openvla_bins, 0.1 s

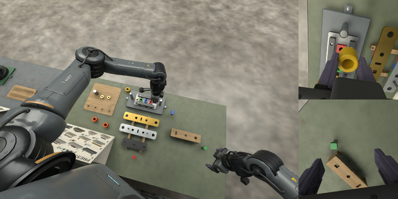R 355 323 654, 0 36 93, -69 67 -26, 94. L 42 -3 821, 0 37 93, -23 91 -36, 37. Base. Camera 938, 0 -36 -93

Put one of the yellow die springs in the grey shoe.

128 128 128 128 128 128 255 138 126 128 128 128 128 1 128 128 128
